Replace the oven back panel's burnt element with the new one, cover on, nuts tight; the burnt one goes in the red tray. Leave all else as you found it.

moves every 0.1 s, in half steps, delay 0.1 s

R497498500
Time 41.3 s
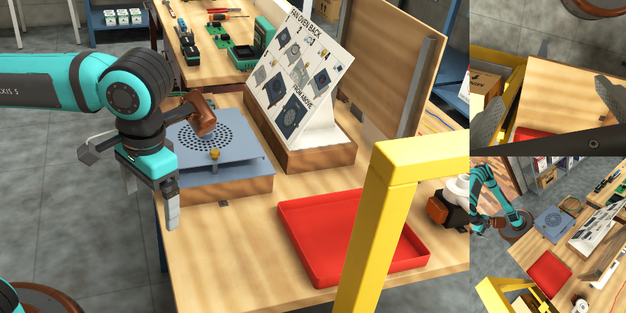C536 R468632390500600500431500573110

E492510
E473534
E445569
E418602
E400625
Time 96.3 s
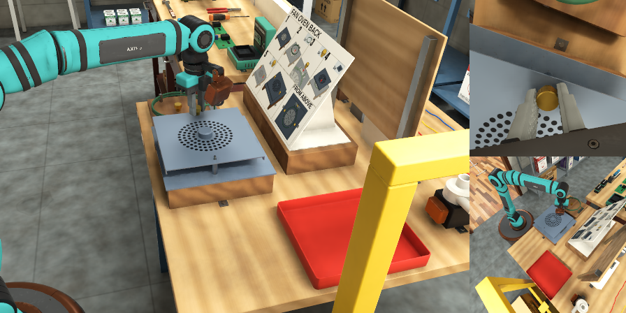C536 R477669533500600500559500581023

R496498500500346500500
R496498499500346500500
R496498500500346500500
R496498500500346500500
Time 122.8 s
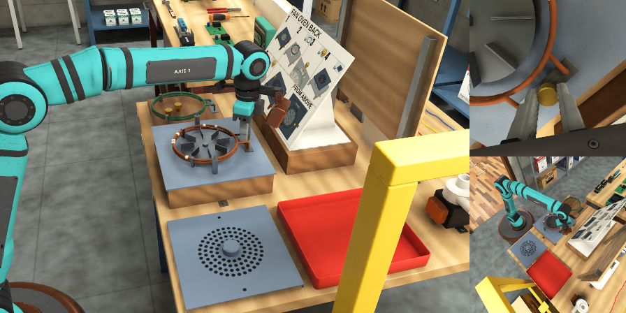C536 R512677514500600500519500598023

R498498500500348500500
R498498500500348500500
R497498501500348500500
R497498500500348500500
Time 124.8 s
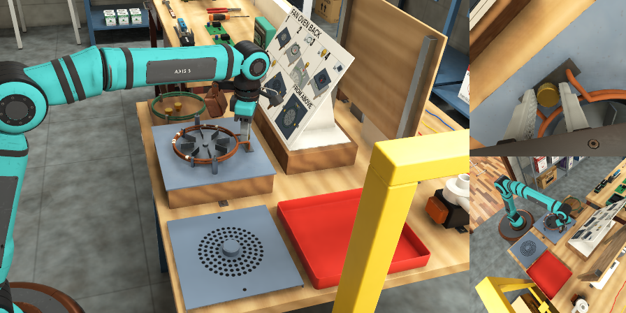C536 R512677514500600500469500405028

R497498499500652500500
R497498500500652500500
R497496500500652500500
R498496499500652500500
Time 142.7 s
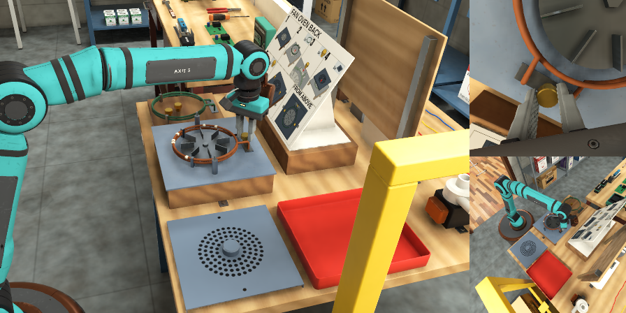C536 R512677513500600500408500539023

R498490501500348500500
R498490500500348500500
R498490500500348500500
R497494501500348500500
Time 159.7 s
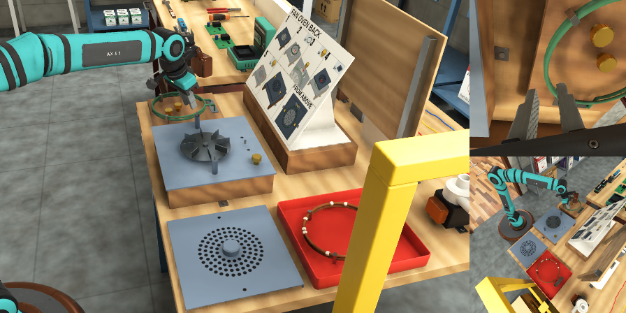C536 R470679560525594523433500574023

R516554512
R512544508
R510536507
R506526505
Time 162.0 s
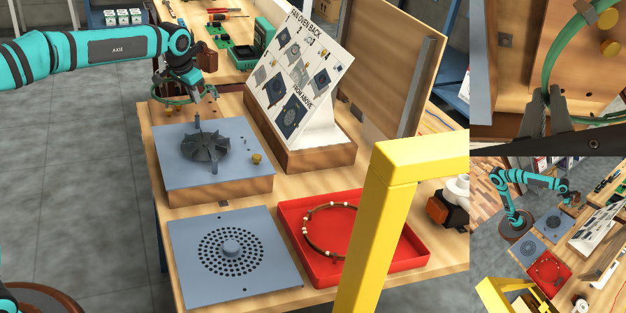C536 R474672560525594522433501574008

R530396411
R541434381
R549466363
R553486353
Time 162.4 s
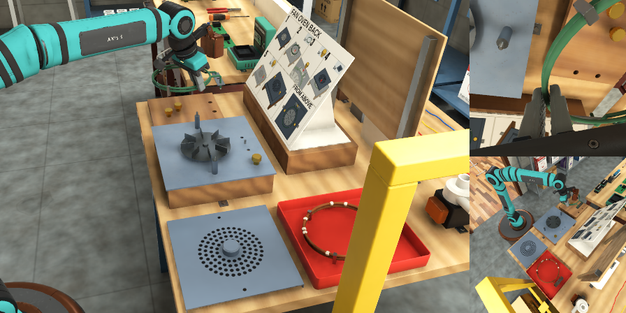C536 R479657547525594522433500574008

R552494350
R552496347
R551496349
R551498349
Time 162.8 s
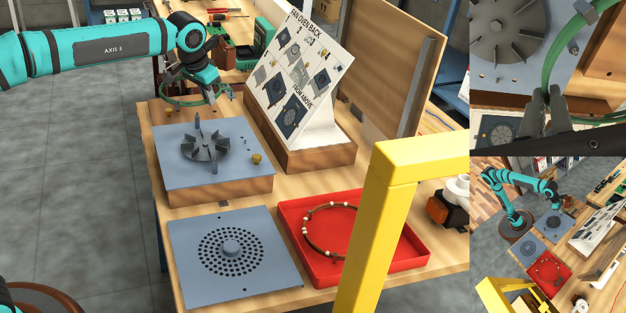C536 R487656526525594523433500574008

R551498352
R549506358
R544518372
R532540405
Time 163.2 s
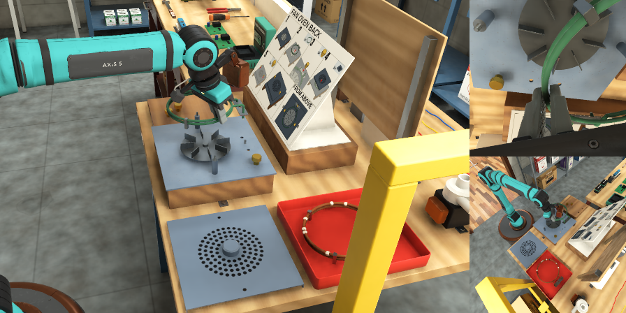C536 R496657500525594523433500574008

R520562440
R508572470
R501568487
R497546494
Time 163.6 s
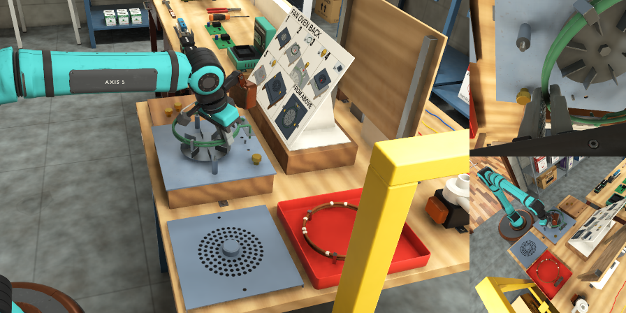C536 R500666490525594522433501574008

hold
hold
R497498500
hold
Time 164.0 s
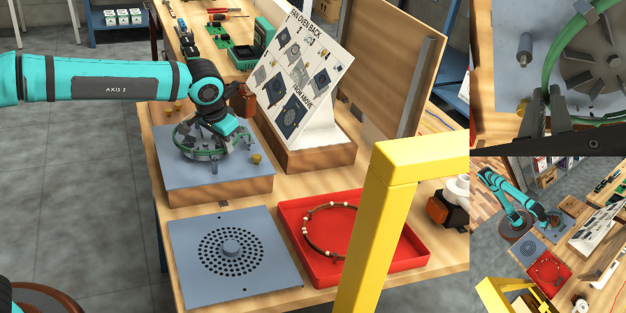C536 R500671490525594522433501574008

hold
hold
R497496500503500500500
R496496502
hold
R496496502501500501500
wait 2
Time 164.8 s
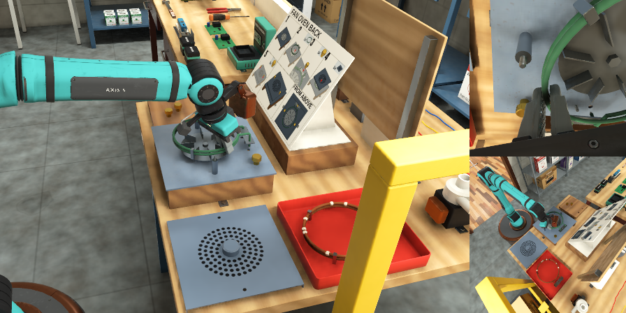C536 R500671490526594523433500574008

hold
R496504502
R494512503503498500500
R494518503
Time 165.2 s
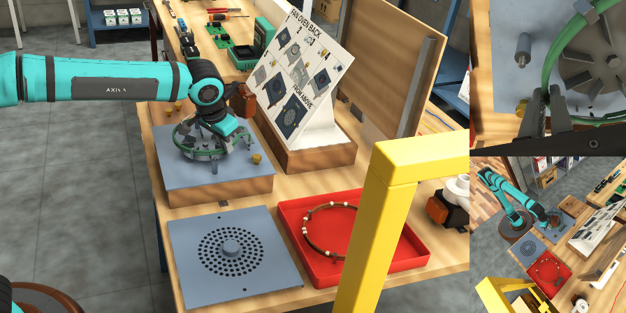C536 R500672490525594523433500574008

R496518502
R497518500
R497518500
R497518500
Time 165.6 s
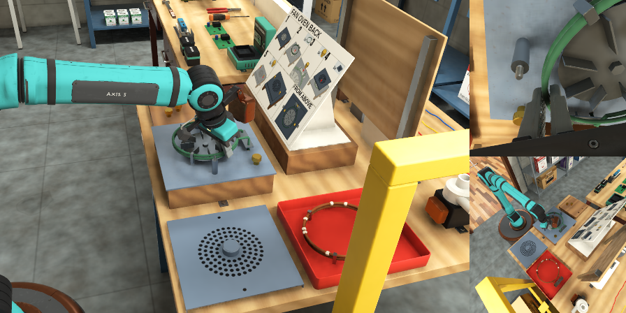C536 R499675490525594524432500573008

R497518500
hold
hold
hold
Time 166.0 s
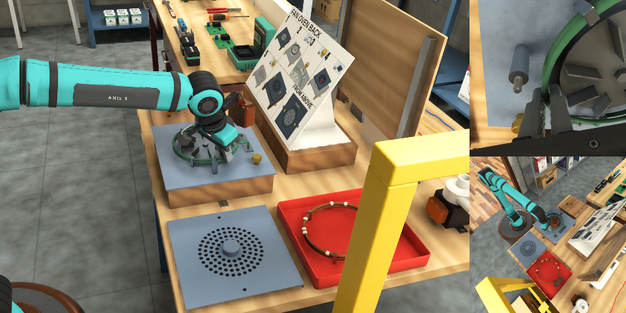C536 R499678490525594524432499573008

R497498500
hold
hold
R497500500500500500515
R497500500500500500509
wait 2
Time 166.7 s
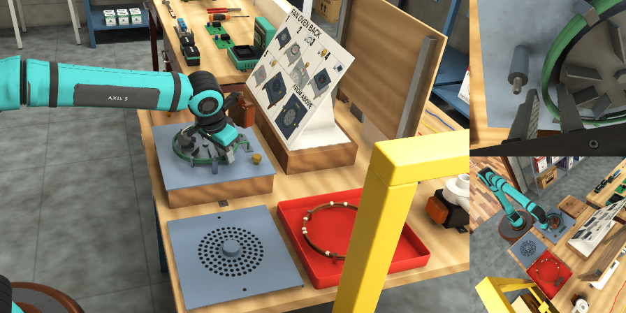C536 R499678490525594524432499573022

R496484496
R490456491
R487434488494480497504
R490428488483448492500
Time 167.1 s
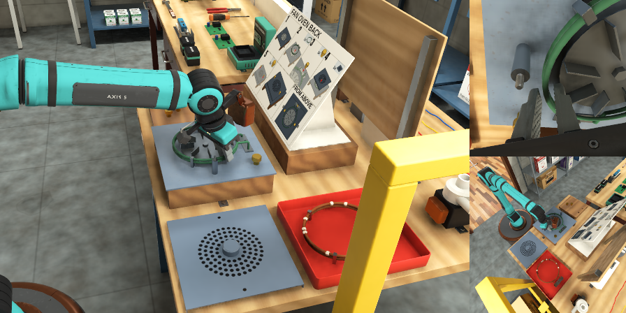C536 R499676490525594524432499573017

R501438493471412489505
R516450496462390488500
R529462499461378490504
R537472502463374492500
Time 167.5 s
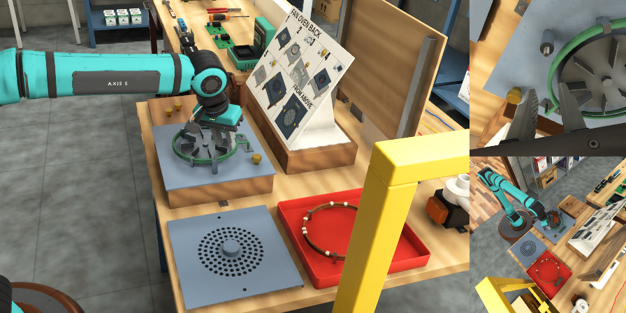C536 R499666489520596519407512536029

R542482502467372493504
R547490503469372495500
R548496504472370500504
R549500503473370501500
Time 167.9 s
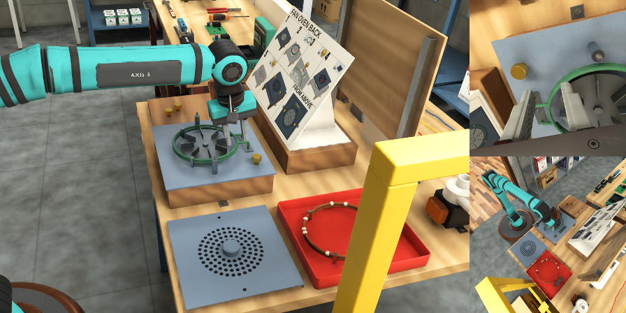C536 R506663489513598512408516465037

R547502503476370504505
R546500505478370506500
R542500504481380506500
R537500505485396507500
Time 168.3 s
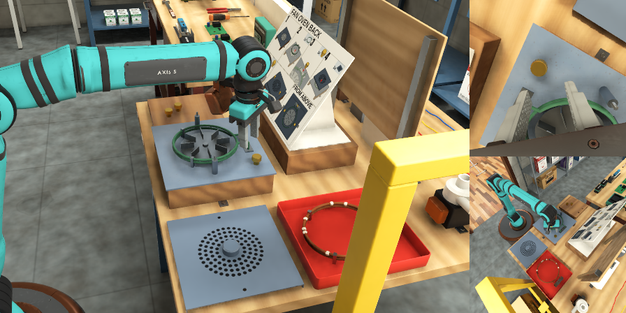C536 R514664490504600505454506412042

R525500502490424507500
R513498501495456503500
R504498499498480502503
hold
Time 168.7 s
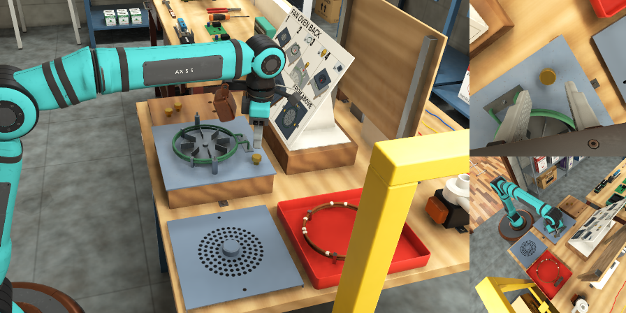C536 R519664490500600500493500400043

R498496500500500500500
R498498500
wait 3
R496518500
R496540500
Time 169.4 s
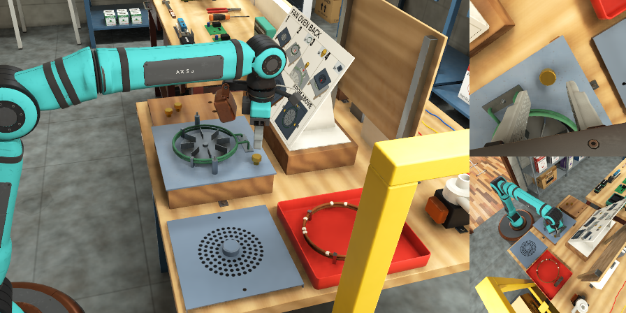C536 R519664490500600500494500400045

R498556500
R498556500
R498548500
R498540500
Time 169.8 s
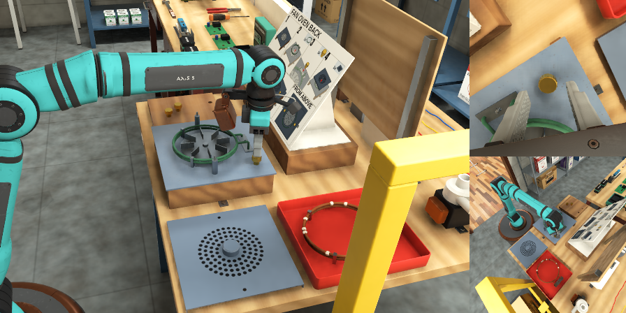C536 R519672490500600500494500400045

R496528500
R498516500
R496506500
hold
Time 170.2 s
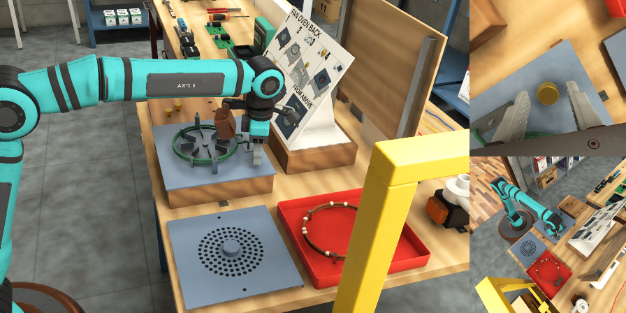C536 R519677490500600500494500400045

hold
R498498500500500500460
R498498500500500500460
R498498500500500500460
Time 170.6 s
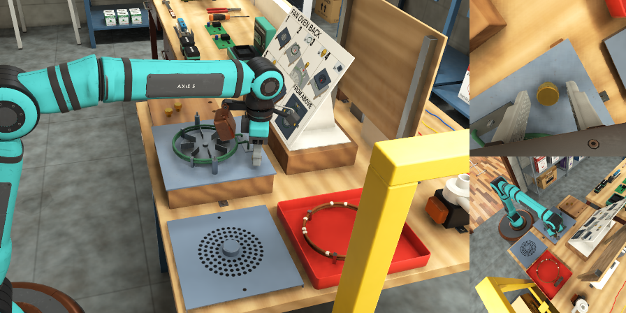C536 R519678490500600500494500400041

hold
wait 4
R496472504500498498500
R493450514500496498500
R483434545500492498500
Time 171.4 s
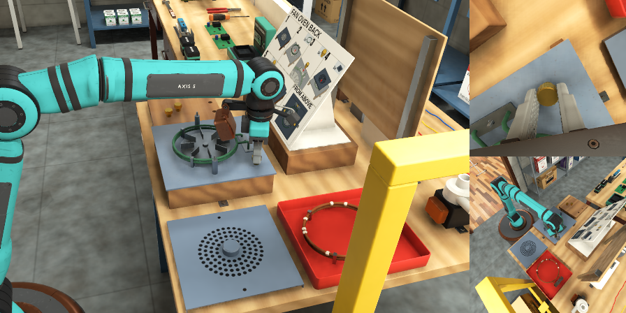C536 R519678490500600500494500400024

R472436578500488500500
R465462604500484500500
R464486613500484500500
R467512596500486500500
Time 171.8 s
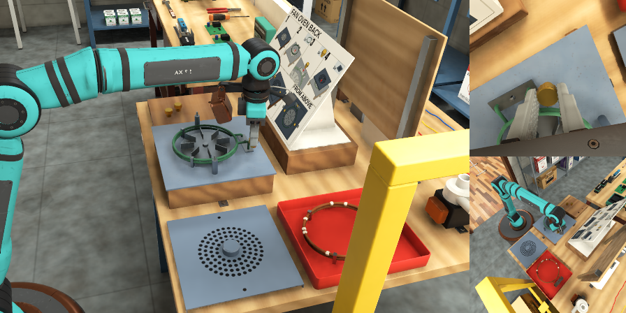C536 R517669497500600500498500400024

R475524572500488500500
R485522541
hold
hold
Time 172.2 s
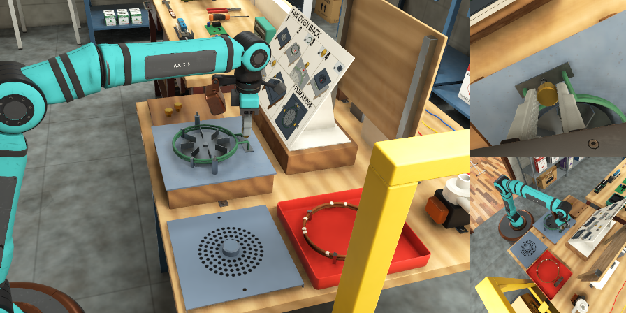C536 R512671513500600499506499400024

hold
R498498500
hold
R498504500
R498512500
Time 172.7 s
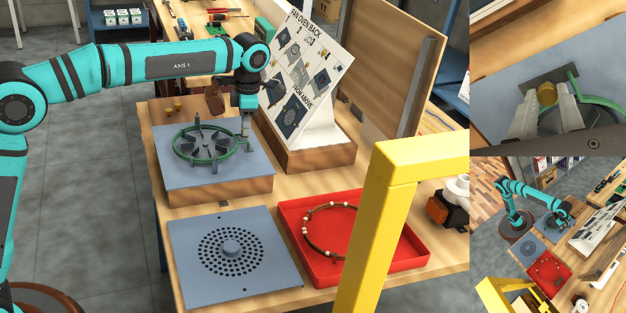C536 R512672514500600500507500400024

R496520500
R496524500
R496520500500526500500
R498510500500570500500
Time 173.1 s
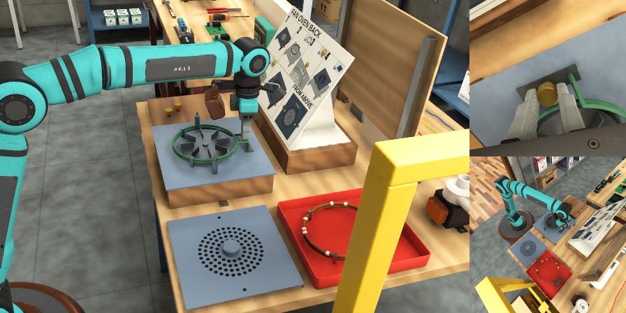C536 R512676514500600500507500400024

R498504500500612500500
R498500500500638500500
R498500500500648500500
R497500499500652500500
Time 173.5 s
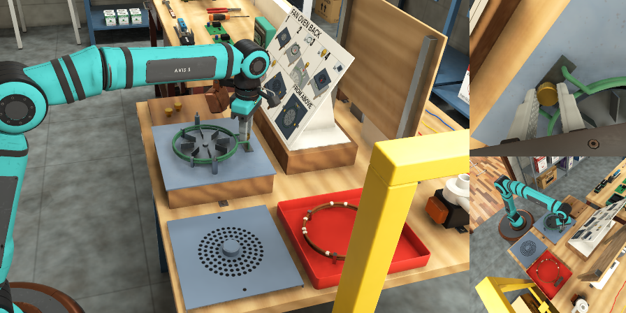C536 R512676514500600500451500413024

R497500500500654500500
R497500500500654500500
R497500501500654500500
R498500499500652500500
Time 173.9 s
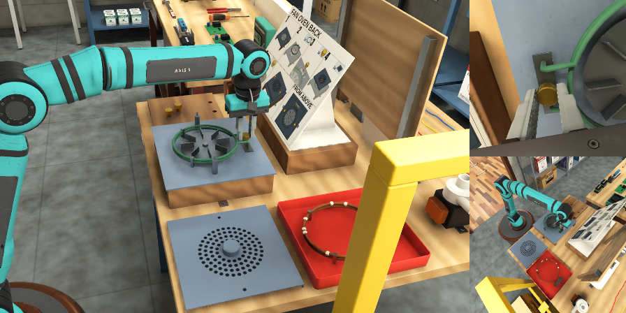C536 R512676514500600500403500478024

R498500500500652500500
R498500500500652500500
R498500499500654500500
R497500499500654500500
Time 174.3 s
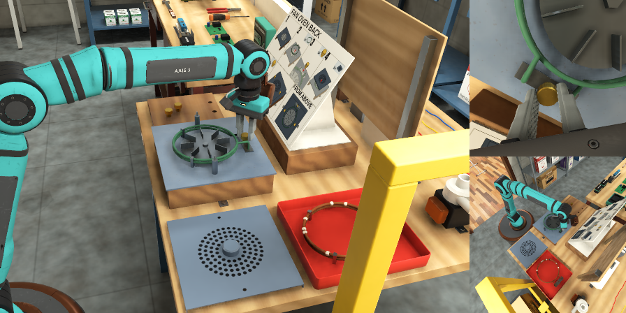C536 R512677514500600500418500557024

R497500500500654500500
R497500500500652500500
R496500500500652500500
R496500499500652500500
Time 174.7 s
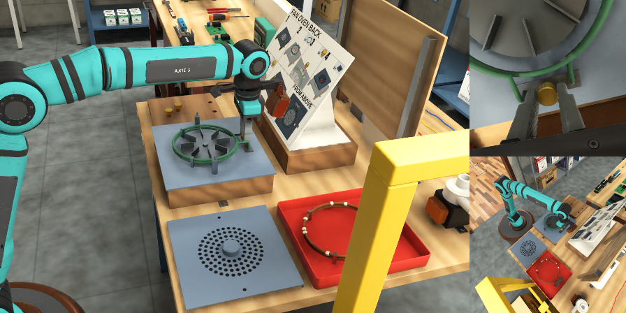C536 R512677514500600500487500599024

R496500500500654500500
R496500501500654500500
R496500500500654500500
R497500499500652500500
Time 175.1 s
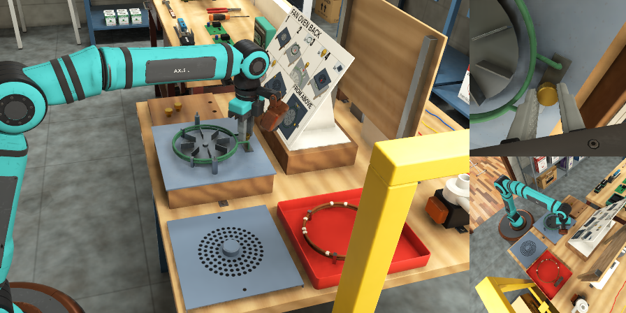C536 R512677513501600500565500576024

R497498500500652500500
R497498501500652500500
R497498501500654500500
R498498500500652500500
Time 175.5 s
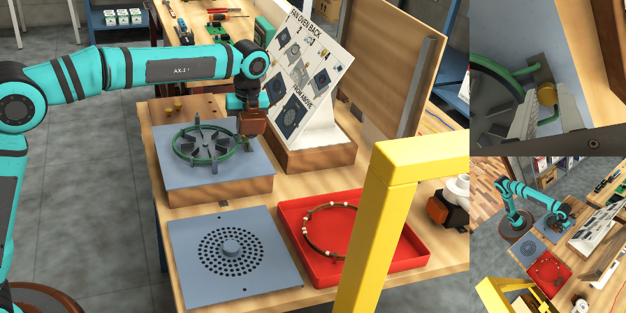C536 R512677513500600500599500513024

R498498500500628500500
R498498501500582500500
R497498499500540500500
hold
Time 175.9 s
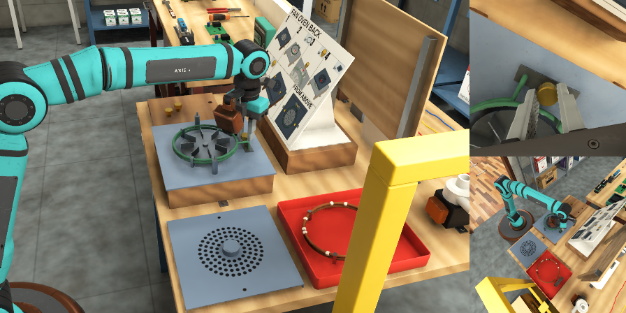C536 R512677513500600500581500442024

hold
hold
R497498500500500500515
R497498500500500500505
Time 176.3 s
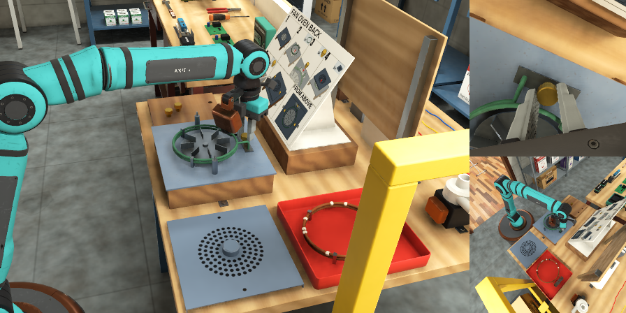C536 R512677513500600500579500439024

hold
hold
R497498500500492500500
R497498500500454500500
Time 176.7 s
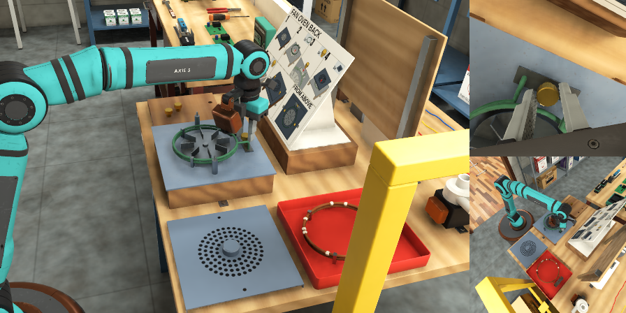C536 R512677513500600500579500439029

R498498501500408500500
R498498501500372500500
R498498501500354500500
R496496501500350500500
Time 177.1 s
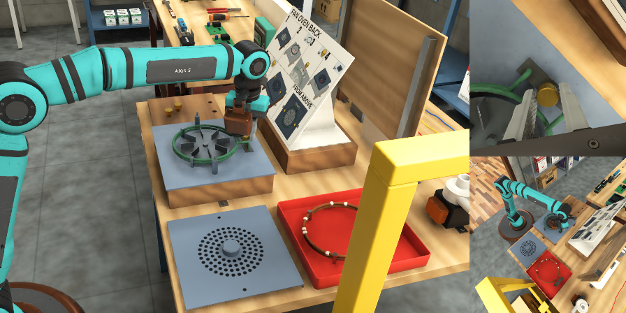C536 R512677514500600500598500482029

R496496500502348500500
R496496499502348500500
R498498499500348500500
R498498499501348498500
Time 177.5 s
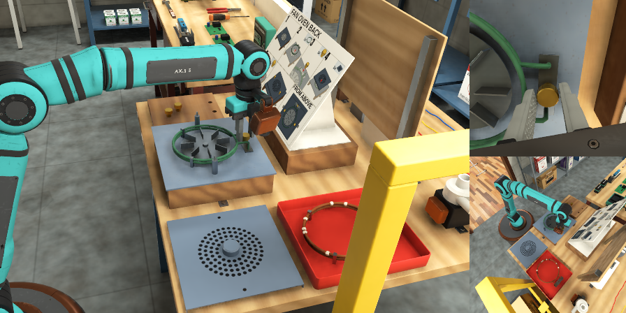C536 R512677514500600500579500561028

R497498500501348499500
R497496499502348499500
R497496499500348500500
R498498500500348500500
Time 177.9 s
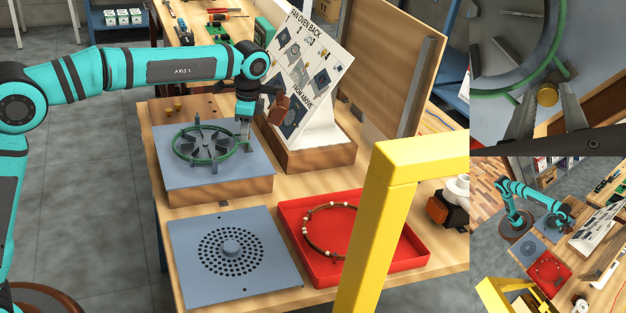C536 R512677514500600500508500600029

R498498500500348500500
R496498499502348500500
R496496498503348499500
R497496500501348498500
